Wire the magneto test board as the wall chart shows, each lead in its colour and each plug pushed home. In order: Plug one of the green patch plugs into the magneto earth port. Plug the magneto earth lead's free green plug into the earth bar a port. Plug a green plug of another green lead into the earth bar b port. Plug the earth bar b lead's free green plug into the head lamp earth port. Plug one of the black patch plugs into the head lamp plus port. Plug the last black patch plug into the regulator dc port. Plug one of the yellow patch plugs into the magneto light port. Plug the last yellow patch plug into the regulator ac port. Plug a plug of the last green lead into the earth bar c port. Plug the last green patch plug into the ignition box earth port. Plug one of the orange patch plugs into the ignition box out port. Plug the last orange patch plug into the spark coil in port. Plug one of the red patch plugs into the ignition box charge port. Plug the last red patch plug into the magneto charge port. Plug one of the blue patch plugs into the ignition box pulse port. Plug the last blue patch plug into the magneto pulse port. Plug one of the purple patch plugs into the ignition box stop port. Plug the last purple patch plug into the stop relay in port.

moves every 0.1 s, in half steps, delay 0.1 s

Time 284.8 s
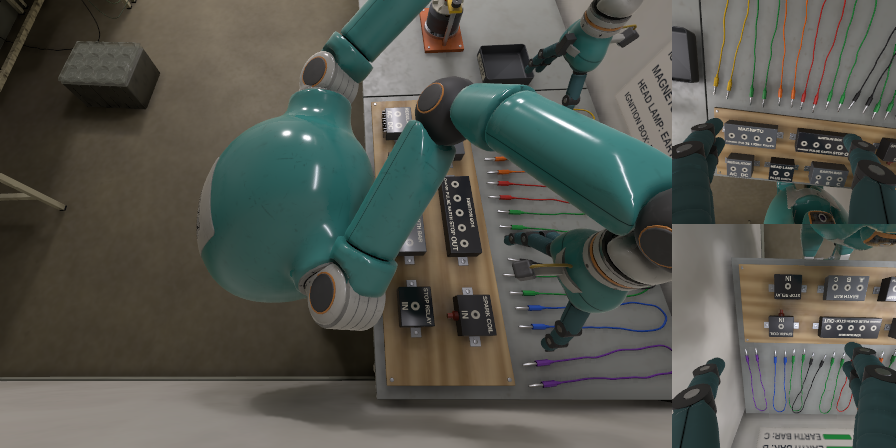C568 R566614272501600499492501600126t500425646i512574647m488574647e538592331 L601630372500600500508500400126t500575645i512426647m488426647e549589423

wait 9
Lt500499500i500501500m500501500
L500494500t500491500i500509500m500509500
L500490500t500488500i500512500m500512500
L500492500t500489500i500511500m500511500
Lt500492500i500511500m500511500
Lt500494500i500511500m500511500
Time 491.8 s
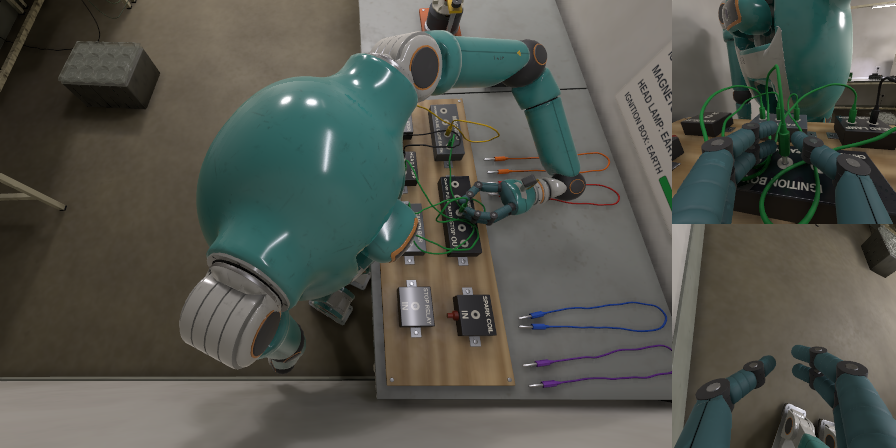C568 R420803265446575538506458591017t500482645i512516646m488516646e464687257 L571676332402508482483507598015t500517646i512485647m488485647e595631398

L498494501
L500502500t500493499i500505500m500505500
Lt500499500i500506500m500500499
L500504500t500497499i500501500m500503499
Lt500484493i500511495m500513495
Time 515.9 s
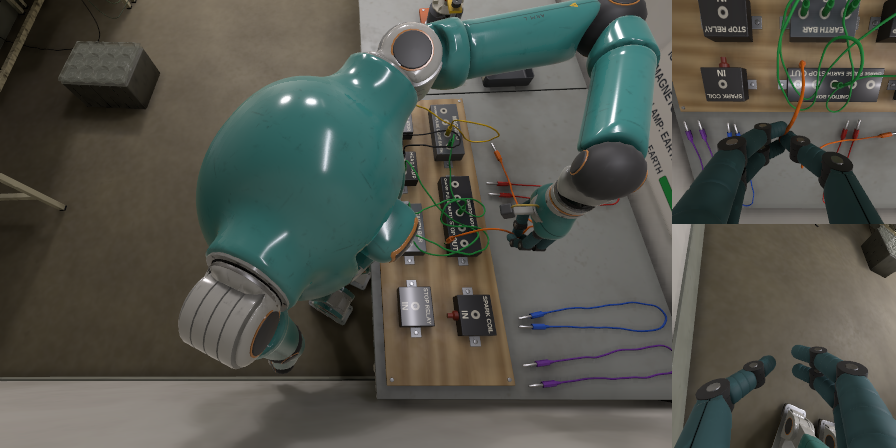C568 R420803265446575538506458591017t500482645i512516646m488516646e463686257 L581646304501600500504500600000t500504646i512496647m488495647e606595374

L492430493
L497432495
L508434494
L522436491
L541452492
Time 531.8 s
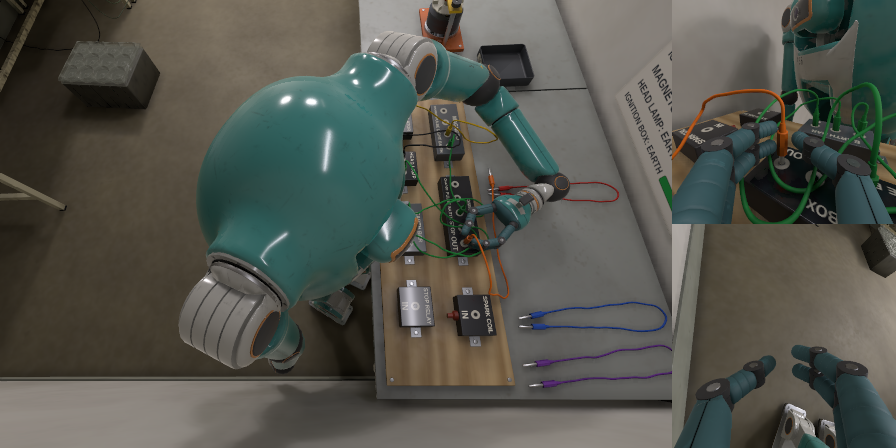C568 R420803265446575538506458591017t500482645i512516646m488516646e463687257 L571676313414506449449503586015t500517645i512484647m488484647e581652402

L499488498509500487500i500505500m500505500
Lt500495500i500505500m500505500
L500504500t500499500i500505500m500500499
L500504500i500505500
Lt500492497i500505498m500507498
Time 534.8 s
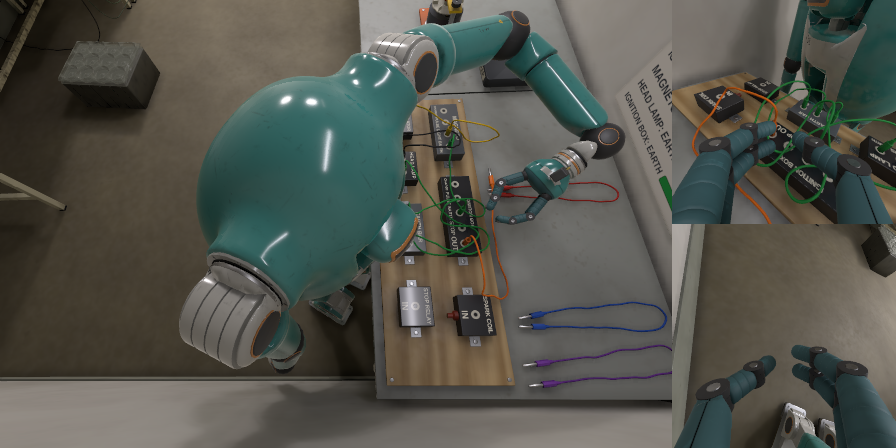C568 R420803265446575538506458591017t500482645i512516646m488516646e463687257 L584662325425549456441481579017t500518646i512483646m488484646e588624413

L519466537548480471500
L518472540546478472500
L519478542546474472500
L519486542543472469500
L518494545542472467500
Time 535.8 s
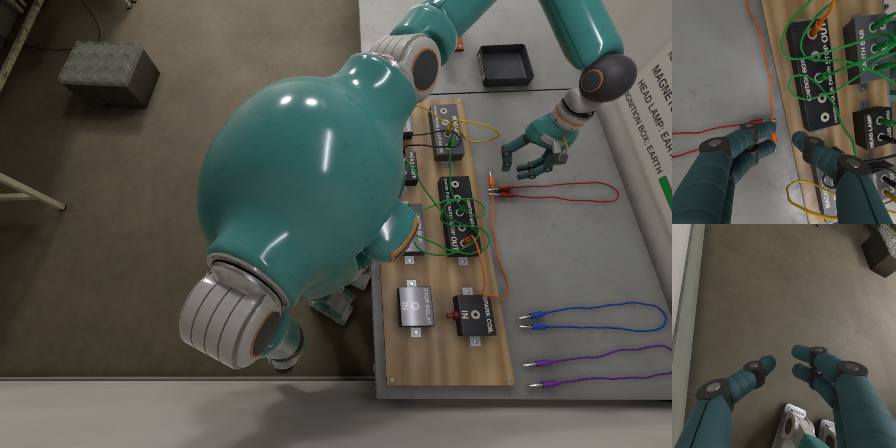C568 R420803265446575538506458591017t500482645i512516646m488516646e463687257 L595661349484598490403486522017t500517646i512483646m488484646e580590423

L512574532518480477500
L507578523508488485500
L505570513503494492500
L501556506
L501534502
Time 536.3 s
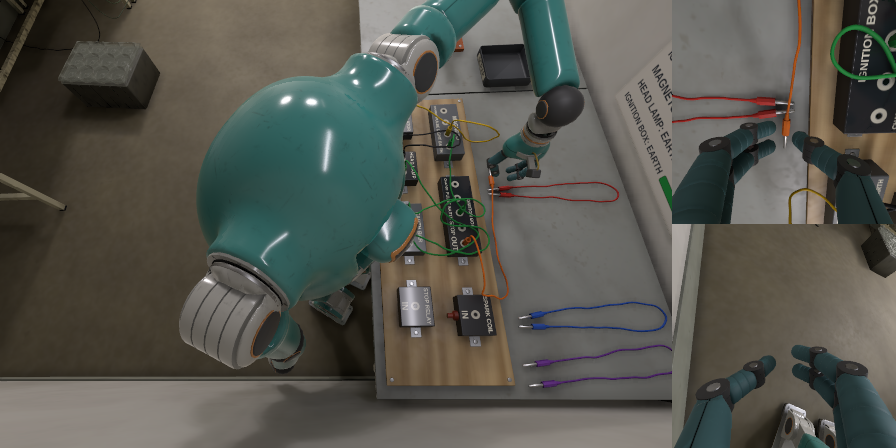C568 R420803265446575538506458591017t500482645i512516646m488516646e463687257 L598682355500600499400500507017t500517646i512483646m488484646e581598424

hold
hold
hold
L498510505502502499500t500494500i500504500m500505500
L497522511
L496526513500502500500t500494499i500504500m500505500
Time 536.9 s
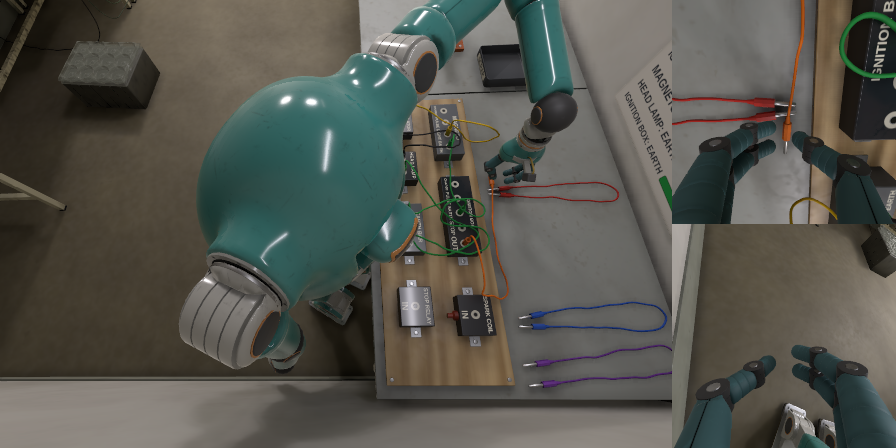C568 R420803265446575538506458591017t500482645i512516646m488516646e463687257 L598685356500600500400500508012t500515646i512485646m488486647e581600424

L497524513500504500500t500497500i500505500m500504500
L497524508t500497499i500501500m500502500
L499522503t500494498i500504499m500504499
L500518500t500501500i500502500m500501500
L501512502t500502500
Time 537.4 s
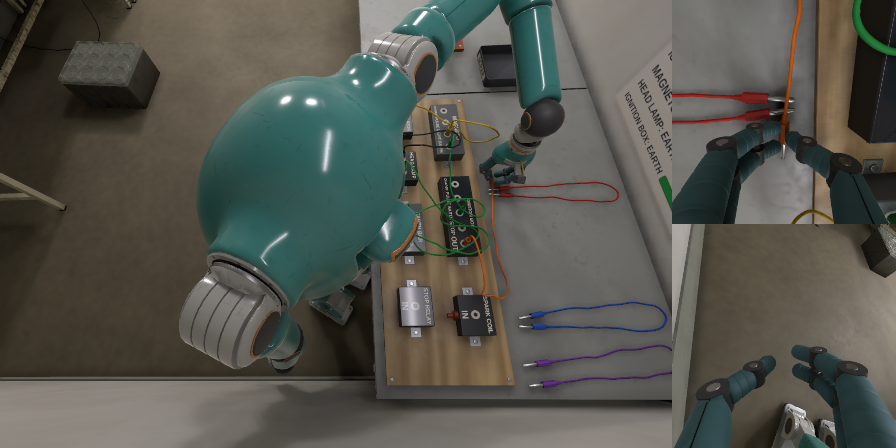C568 R420803265446575538506458591017t500482645i512516646m488516646e463687257 L597691358500600500400500510002t500509645i512489646m488490646e580602425

L503508514t500503501
L503506528t500502501
L503504532
L503502532
L502492521t500501501
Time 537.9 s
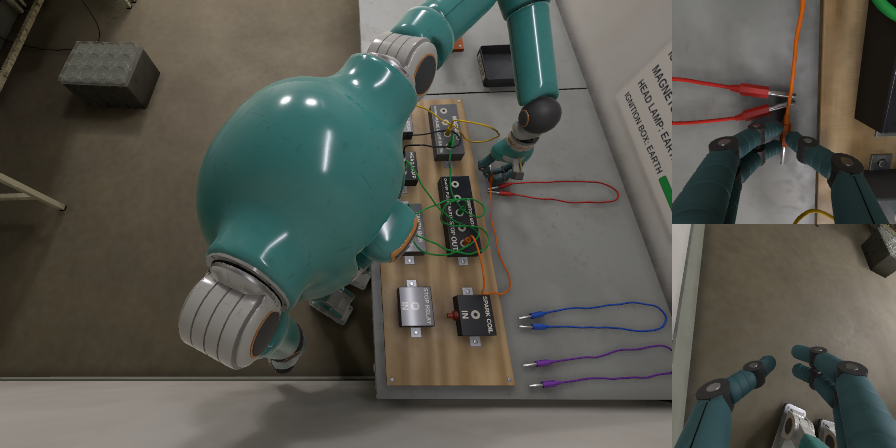C568 R420803265446575538506458591017t500482645i512516646m488516646e463687257 L598692363501600500401501510003t500511645i512491646m488491646e578597427

L499480507t500506501i500495500m500494500
L500472496t500508500i500493500m500492500
L499470489t500506500m500494500
L500470487t500502499
L500472487
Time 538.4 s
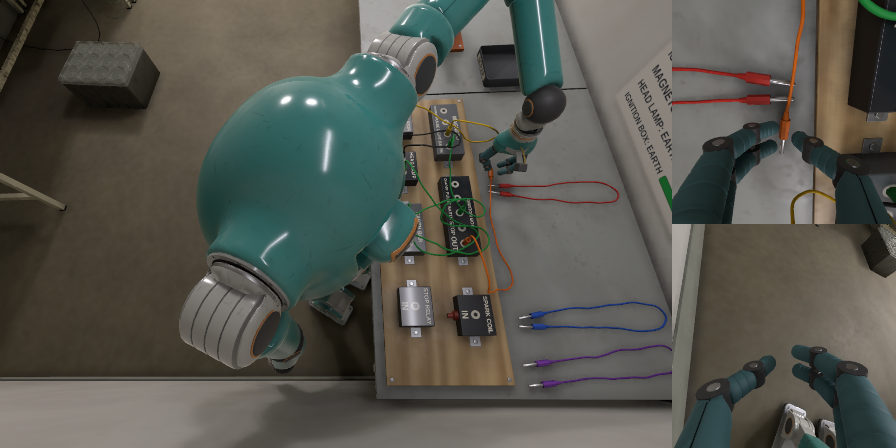C568 R420803265446575538506458591017t500482645i512516646m488516646e463687257 L598687364501600500401501510016t500518646i512485646m488485646e577593427

L500484491t500499500
hold
hold
hold
L498514501500504500500
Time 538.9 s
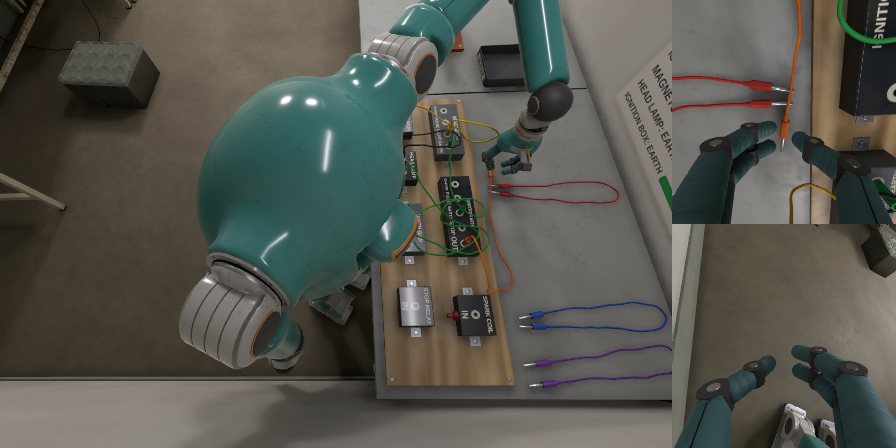C568 R420803265446575538506458591017t500482645i512516646m488516646e463687257 L597683362500600500401500510016t500517646i512484646m488484646e577592426

L498528501500506500500
L498536501501508502500
L500534500500508500500
L500530500
L500526500500502500500t500496500i500504500m500504500
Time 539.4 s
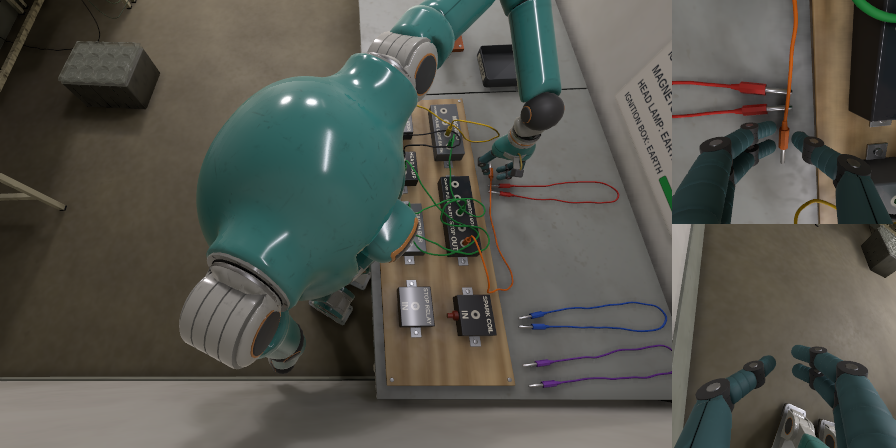C568 R420803265446575538506458591017t500482645i512516646m488516646e463687257 L597691362500600500401500516016t500517646i512484646m488484646e579598426

L500524500t500495500i500505500m500505500e505512497
L500520500t500495500i500505500
Lt500495500i500505500m500502500
Lt500501500i500505500m500499500
L503516501t500499500i500501500m500501500
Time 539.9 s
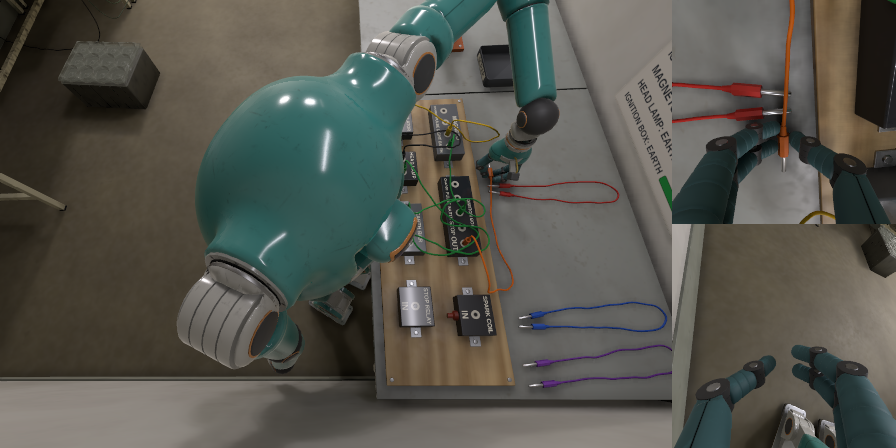C568 R419803265446575538506458591017t500482645i512516646m488516646e463686257 L597693362500600500401500516009t500514646i512489647m488487647e579600426

Lt500490496i500507497m500508497
Lt500480491i500513494m500515494
Lt500474487i500518491m500519491
hold
hold
hold
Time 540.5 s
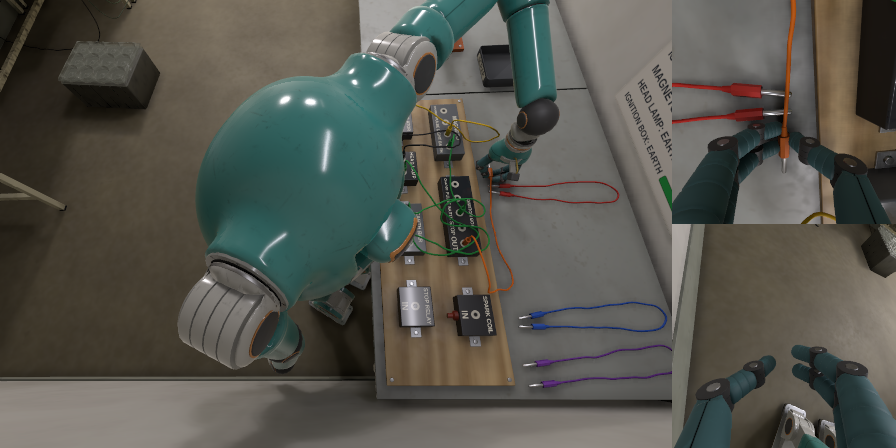C568 R420803265446575538506458591017t500482645i512516646m488516646e463686257 L597694362500600500401500516005t500512644i512491645m488489646e579600426

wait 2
L503508501
L503502501t500479490i500514493m500516493
L503488501t500482491i500513494m500514494
L502472499t500483492i500512495m500513495
L497450495t500484493i500511495m500512495
L497432490498500501500t500485494i500510496m500511496
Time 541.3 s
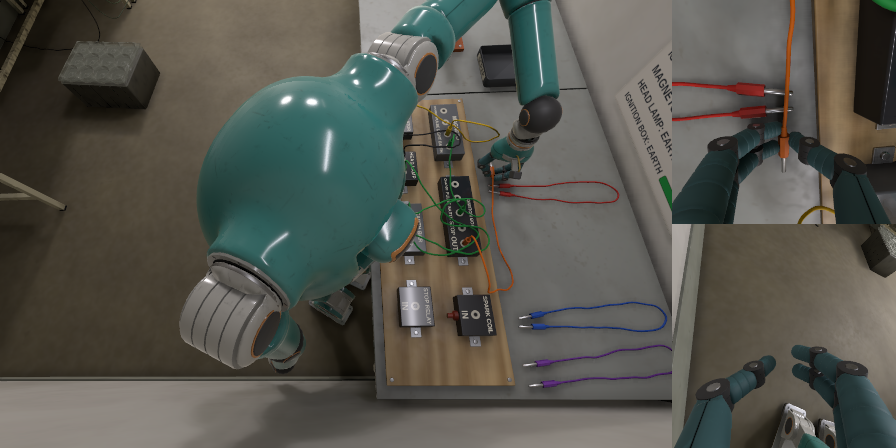C568 R420803265446575538506458591017t500482645i512516646m488516646e463687257 L597690362500600500401500516005t500512644i512491646m488488646e579595426

L494416480491502505500t500486494
L492408471484504508500i500509496
L488408459477506512500m500511496
L487414448472508516500
L485426440468510516500
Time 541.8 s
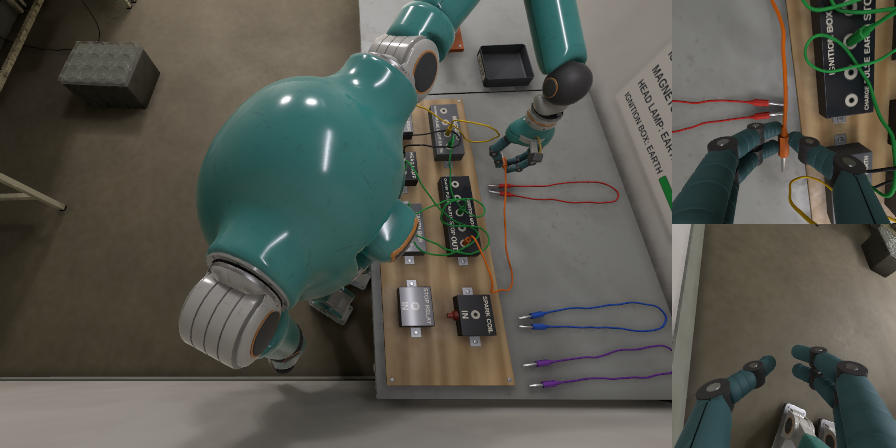C568 R420803265446575538506458591017t500482645i512516646m488516646e463686257 L595666354493599487402496520006t500512645i512490646m488488646e573580426

L482438435466510517500t500487494
L482448429465510515500i500509496m500510496
L480456425463510516500
L479466423461510516500
L478476421459510516500
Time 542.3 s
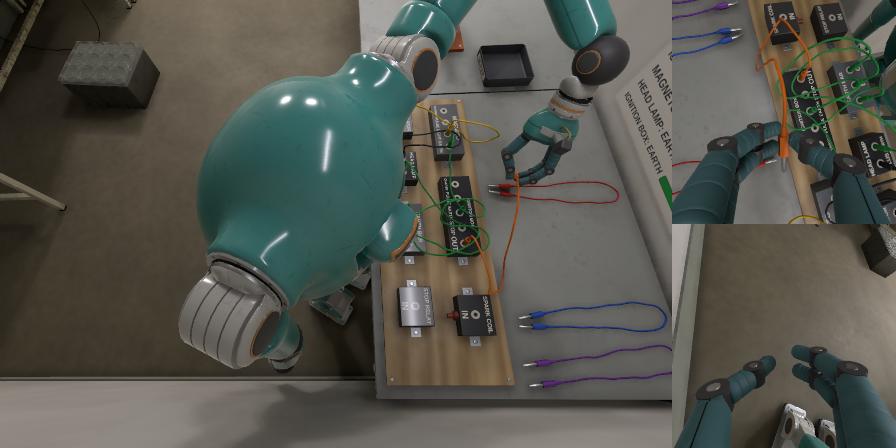C568 R420803265446575538506458591017t500482645i512516646m488516646e463687257 L589650334476588458406490532006t500512645i512490646m488488646e575582425

L479482419459510516500
L478488417460508514500
L478496417460506514500
L475504416457508513500
L475510416459506512500e534594469
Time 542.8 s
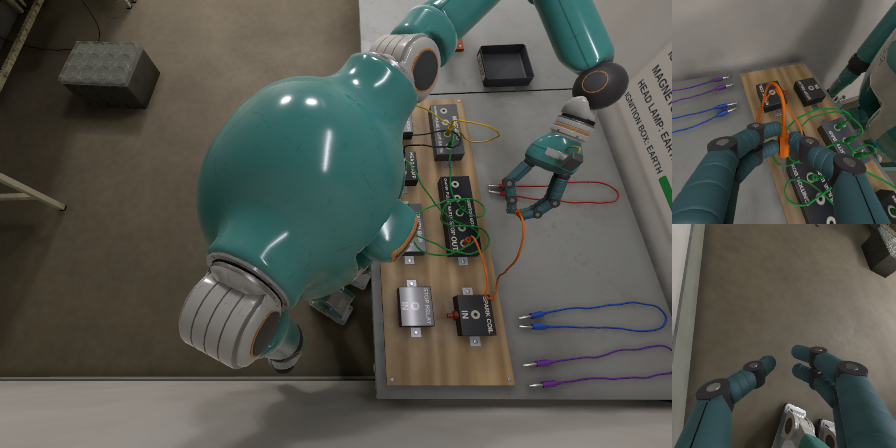C568 R420803265446575538506458591017t500482645i512516646m488516646e463687257 L583646311461562432410491543006t500512645i512490646m488488646e584600421

L476516413459506512500e530602462
Re502500499 L476524413461504511500
L475534416461504511500
L475544421463502510500
L477548424466502508500
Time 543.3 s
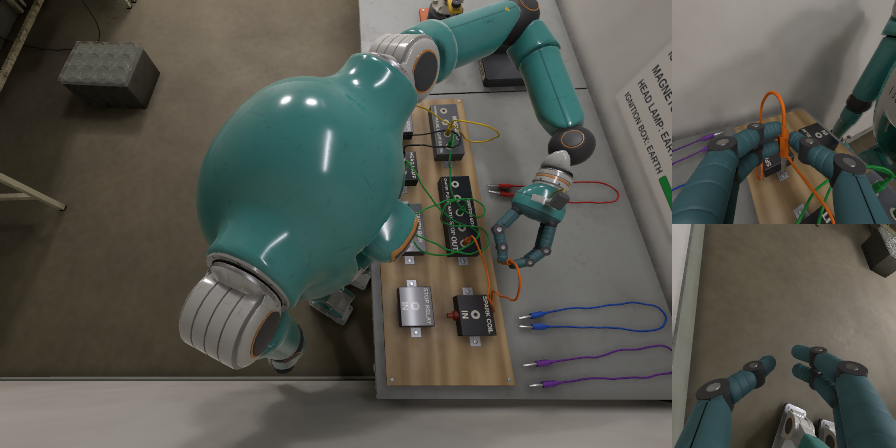C568 R420803265446575538506458591017t500482645i512516646m488516646e464687257 L576652288452528417413499550006t500512645i512490646m488488646e588633408

L481550436471502506500
L484550447478500505500
L488544463
L492536475496500500500
L495518487
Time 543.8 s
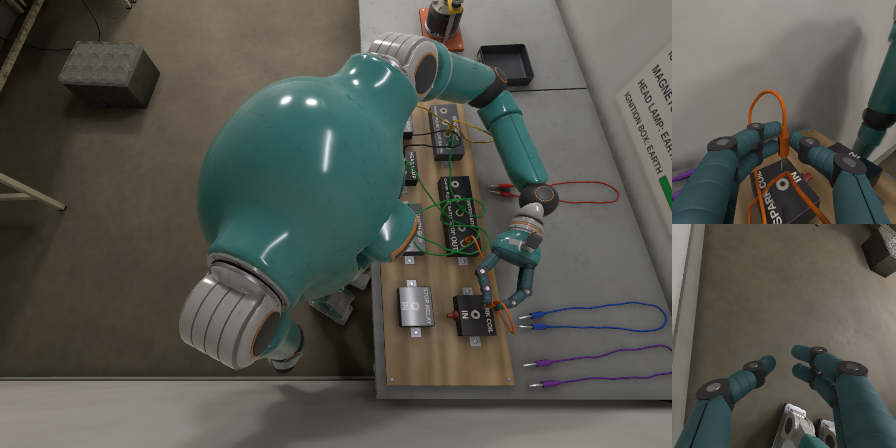C568 R420803265446575538506458591017t500482645i512516646m488516646e464687257 L571663273451509413413505550006t500512645i512490646m488488646e582654396

hold
L500500500
hold
L501502502t500486494i500510496m500511496
L502514504502500504500t500485493m500512495
L503526505
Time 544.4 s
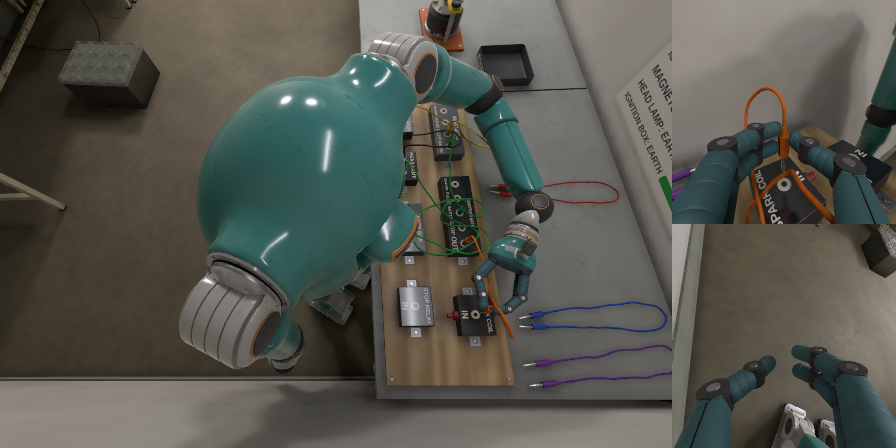C568 R420803265446575538506458591017t500482645i512516646m488516646e463687257 L571666272451509413413505550006t500512645i512490646m488488646e581655396

L499526503500500504500
L496522497
L496516493
L497512495e502500495
L499512498
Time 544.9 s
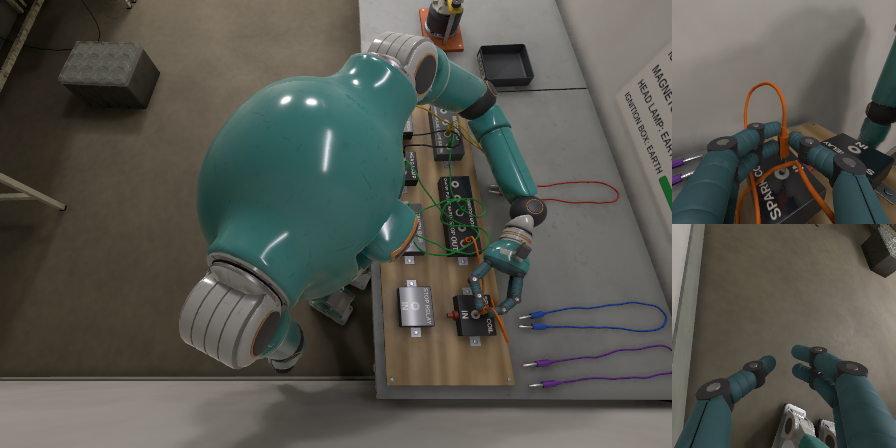C568 R420803265446575538506458591017t500482645i512516646m488516646e463687257 L571671272451508413413503550006t500512645i512490646m488488646e579658394

L502514504
L500518504
L499516503
L498512501
L497512499
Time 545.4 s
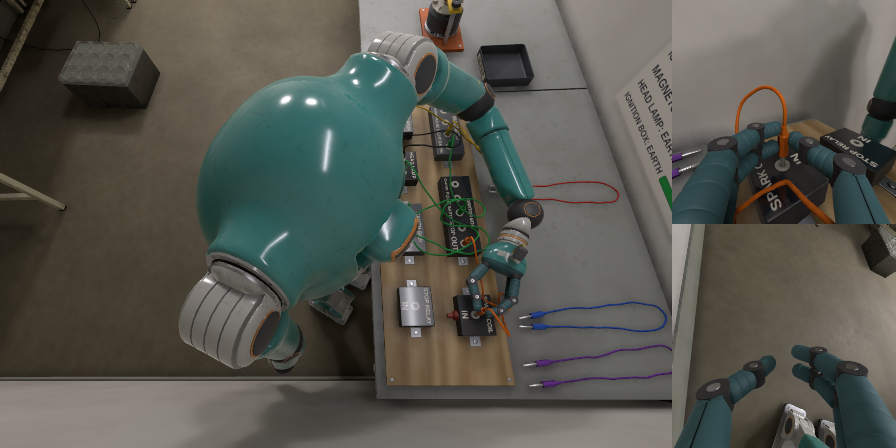C568 R420803265446575538506458591017t500482645i512516646m488516646e463686257 L571674272451507413413503550006t500512645i512490646m488488646e578659394

L497514499
L497514499
hold
hold
hold
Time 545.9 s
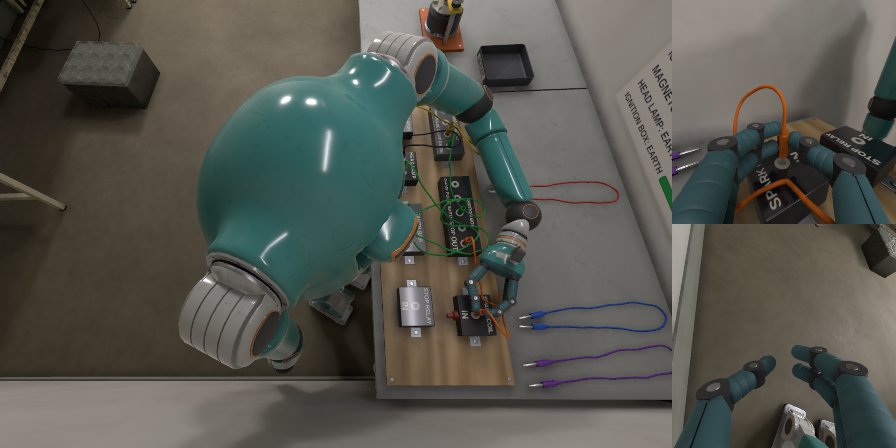C568 R420803265446575538506458591017t500482645i512516646m488516646e463687257 L570675272451507413413503550006t500512645i512490646m488488646e578660394

hold
Lt500487495i500510496m500511496
Lt500494497i500504498m500506498
Lt500502500i500498500m500500499
Lt500504500i500495500m500498500
Lt500504501m500498500
Lt500503501i500496500
L499496498504500498500i500498500m500499500
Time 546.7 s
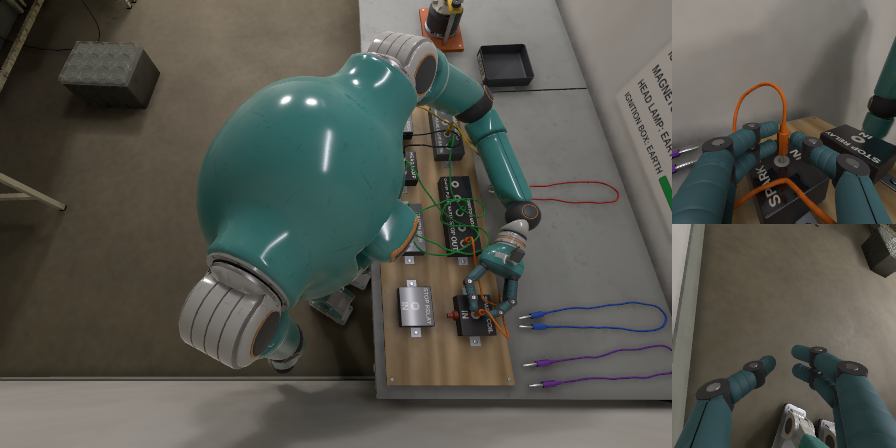C568 R420803265446575538506458591017t500482645i512516646m488516646e463687257 L570676272451508413413503550014t500516646i512485646m488485647e578660394

L498488496509500495500t500501500i500500501
L498486496509500495500t500494500i500504500m500505500
L501494497t500494500i500505500
L500502500i500506500m500505500
L500504500t500500499i500505500m500500499
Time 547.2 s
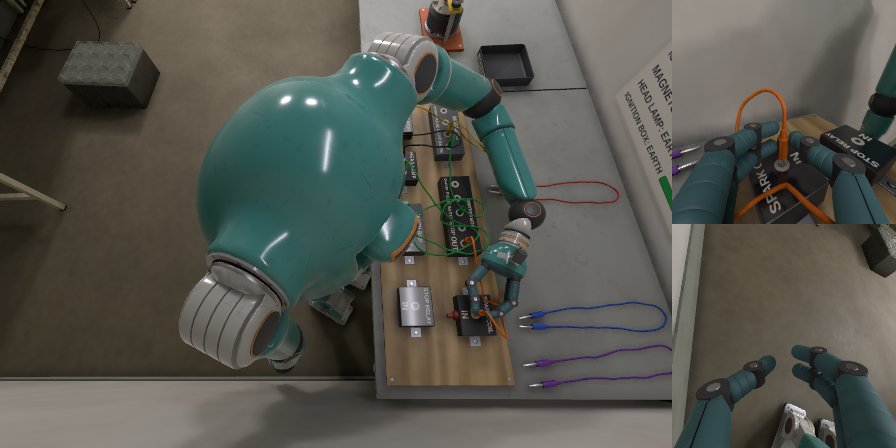C568 R420803265446575538506458591017t500482645i512516646m488516646e463686257 L570675272451513414413503550009t500513646i512488647m488486648e581656394

Lt500500499i500505500
Lt500491496i500505497m500508497
L500504500t500477489i500515492m500519493
L500506500t500466480i500524486m500527487
L500512500t500464477i500527485m500530485
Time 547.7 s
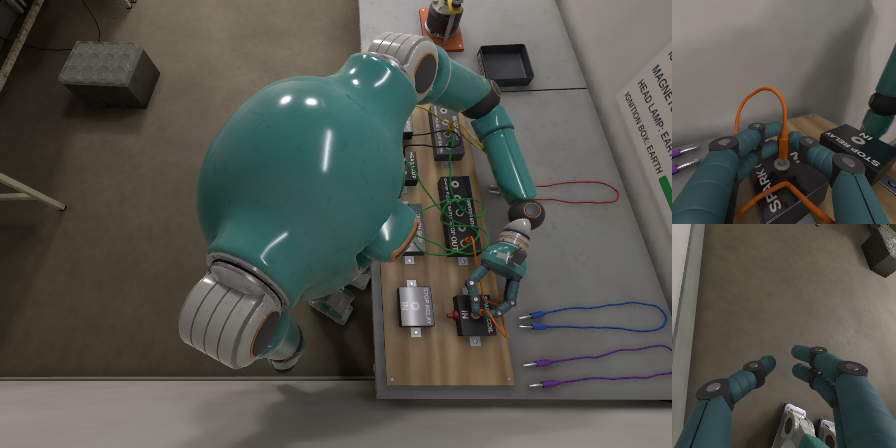C568 R420803265446575538506458591017t500482645i512516646m488516646e463686257 L570675271451513414413503550004t500511645i512491646m488487646e581657394

L499520503t500466477
L499524503
L498530501m500530484
L498534501
L500538504
